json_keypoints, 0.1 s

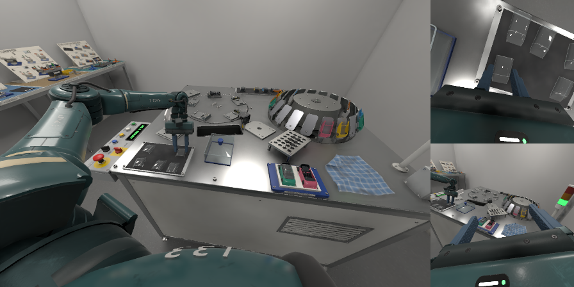R 339 -335 325, 76 65 -7, 62 -68 39, 110. L 442 400 17, -34 -16 -93, -45 89 1, 37. Base. Head 29 40. Camera 104 41 444, 67 37 -64, 48 -88 0
{"right": {"points": [247.5, -413.0, 333.7, 298.5, -290.9, 300.2, 378.8, -379.8, 350.6]}, "left": {"points": [482.8, 419.4, 128.5, 429.1, 425.1, 17.7, 454.7, 374.6, 17.1]}, "base": [0.0, 0.0, 0.000], "head": [0.505, 0.700]}

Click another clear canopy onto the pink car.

{"left": {"points": [482.4, 418.2, 154.5, 430.0, 418.9, 43.7, 454.8, 374.8, 43.2]}}
